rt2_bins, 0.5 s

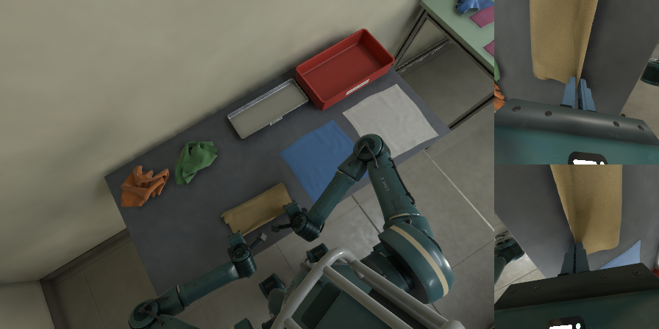R 329 -85 21, 45 -4 -89, 89 -7 46, 2. L 340 130 22, 45 -5 -89, -89 7 -45, 7. Base. Camera 220 53 1133, 30 -8 -95, -51 -85 -9

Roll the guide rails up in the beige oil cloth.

0 120 129 127 129 143 128 254 122 129 128 130 143 128 238 128 128 128
